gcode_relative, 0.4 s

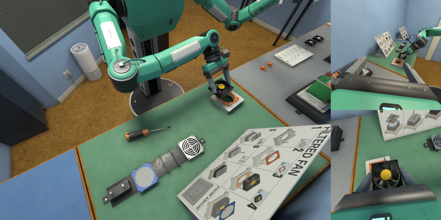R 599 53 104, 64 3 -77, 4 -100 -1, 79. L 542 466 324, 52 -83 -18, -85 -48 -23, 110. Base. Camera 884 -404 630, -49 27 -83, 53 85 -4

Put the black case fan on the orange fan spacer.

T1 G91 G1 X3.7 Y26.2 Z-0.5 A0.2 B0.0 C2.0 S75.1
T2 G91 G1 X-0.2 Y-0.4 Z0.3
